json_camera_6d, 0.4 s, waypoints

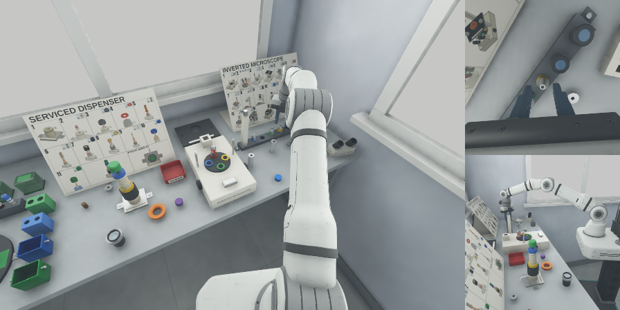R 226 -153 980, -1 70 71, 92 28 -27, 33. Base. Camera 1525, 0 -69 -72
{"arm": {"position": [0.226, -0.153, 0.980], "rotation": [0.393, -0.652, 0.649, 0.920, 0.283, -0.273], "gripper": 0.033}, "base": [0.000, 0.000, 0.000]}

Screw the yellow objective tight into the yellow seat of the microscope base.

{"arm": {"position": [0.226, -0.124, 1.011], "rotation": [0.395, -0.652, 0.647, 0.919, 0.284, -0.275], "gripper": 0.033}, "base": [0.000, 0.000, 0.000]}
